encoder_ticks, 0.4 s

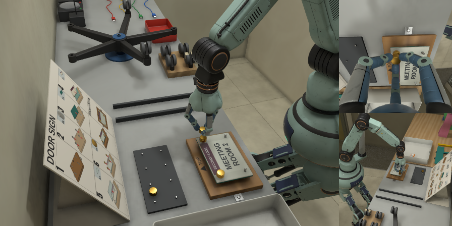R joints -36 17 109 -9 47 -132, 352 259 91, 0 -1 -100, -99 12 0, 17, tips 0 -16 145, 15 9 146, -15 8 145. Torso joints 189. Base. Camera 330 965 724, 14 -76 -64, -98 -18 1
1642,2236,3285,1946,2577,547,17,0,-16,145,15,9,146,-15,8,145,189,0,0,2048

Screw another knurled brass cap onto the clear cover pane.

1615,2150,3430,1934,2525,177,2,0,-9,142,4,2,140,-5,3,140,189,0,0,2048
